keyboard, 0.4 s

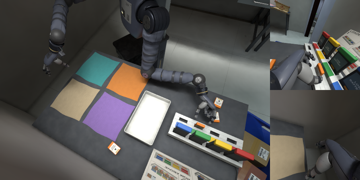R -513 691 531, 0 100 0, -88 0 -48, 96, tips 15 -12 123, 21 106 124, 4 106 125, -13 107 122, -28 104 102. L 331 805 240, -39 53 -75, -89 0 46, 39, tips 15 -9 125, 15 -84 125, 6 -44 74, -10 -40 66, -21 -39 60. Base. Camera 891, -5 88 48, 100 6 0

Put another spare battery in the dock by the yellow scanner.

L> d23 r17 w19 i12 e1 l6
